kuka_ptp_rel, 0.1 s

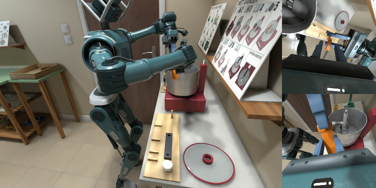R joints 88 69 -87 109 -35 63 109, 399 -156 309, -12 86 -50, 99 14 0, 31. L joints 103 11 -81 96 -79 70 -85, 396 -127 359, 7 -49 -87, 11 -86 50, 38. Torso joints 435. Base. Camera 306 -905 551, -11 88 -45, 99 8 -7

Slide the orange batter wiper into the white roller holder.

R: GRIP(0.3)
L: PTP_REL {A1 -0.09, A2 -0.20, A3 -0.11, A4 -0.12, A5 -0.15, A6 -0.12, A7 0.04}
